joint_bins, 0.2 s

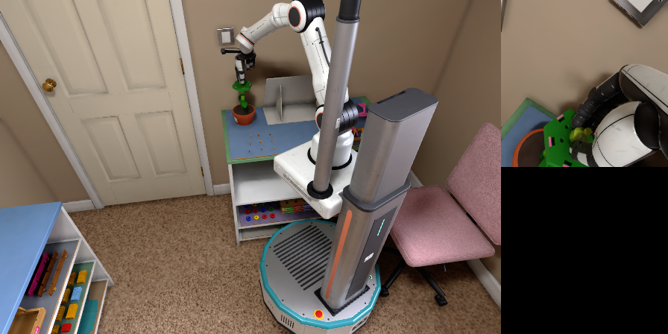R joints -1 28 94 -40 32 42, 761 -19 1020, 0 1 -100, 91 -41 0, 17, tips 22 47 176, 34 84 178, 9 86 177, -14 60 80, -31 60 72. Torso joints 576. Base. Camera -574 730 1766, 64 -37 -67, -53 -85 -4

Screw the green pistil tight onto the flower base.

118 136 116 93 168 180 4 128 128 128 128 128 128 128 128 128 128 128 128 128 128 128 128 128 128 128
